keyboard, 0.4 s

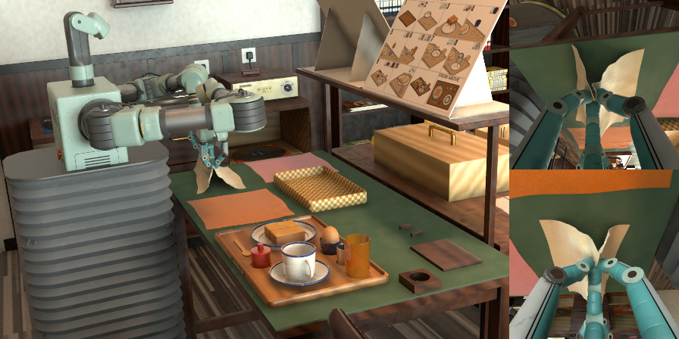R -166 615 2055, -6 97 25, -95 -13 27, 0, tips 0 -7 148, 7 6 148, -4 3 147. L -211 616 2240, 6 97 -25, 73 13 67, 0, tips 0 8 148, 6 -5 148, -6 -6 148. Base. Camera 702, -2 30 95, 100 6 0

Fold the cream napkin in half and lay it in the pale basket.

R> d5 r20 w1 L> d5 r20 w1 x1
